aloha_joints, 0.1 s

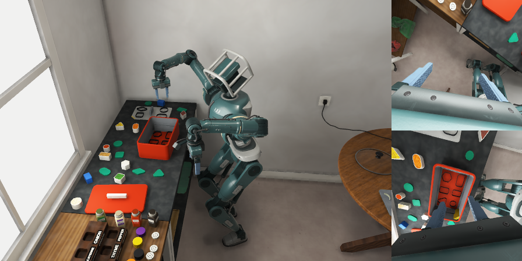R joints 147 52 -124 104 -55 96 -52, 398 -270 326, 0 1 -100, -100 -9 0, 53. L joints 6 128 4 91 129 -98 4, 346 468 368, 0 0 -100, 0 -100 0, 110. Torso joints 350. Base. Camera 565 1562 1351, -17 -80 -58, -98 22 -2
[0.103, 2.240, 0.072, 1.592, 2.250, -1.717, 0.063, 1.00, 2.565, 0.908, -2.168, 1.808, -0.964, 1.678, -0.907, 0.48, 0.350, 0.000, 0.000, 0.000]

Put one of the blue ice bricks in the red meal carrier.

[0.102, 2.241, 0.073, 1.591, 2.249, -1.717, 0.062, 1.00, 2.557, 1.061, -2.192, 1.821, -1.079, 1.735, -0.735, 0.48, 0.349, 0.000, 0.000, 0.000]
